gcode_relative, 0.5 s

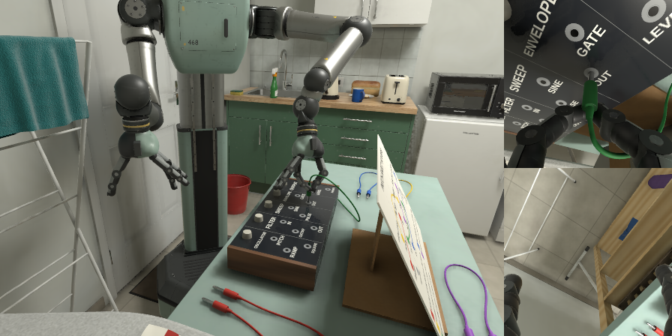R 571 -233 951, 0 -1 -100, 0 100 -1, 126, tips 0 -76 145, 23 103 129, 0 74 147, -23 103 129. L 604 215 911, 45 -8 -89, 14 99 -2, 0, tips 0 9 143, 23 -95 136, 0 -2 144, -23 -94 136. Base. Camera 1321 -180 1281, -89 27 -36, 29 96 1

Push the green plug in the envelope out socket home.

T2 G91 G1 X-1.5 Y0.5 Z-11.8
T2 M100 (thumb) 0.0 -23.6 -12.9
T2 M100 (index) 0.0 4.5 3.6
T2 M100 (middle) 0.0 32.5 -22.4
T2 M100 (ring) 0.0 6.6 5.6
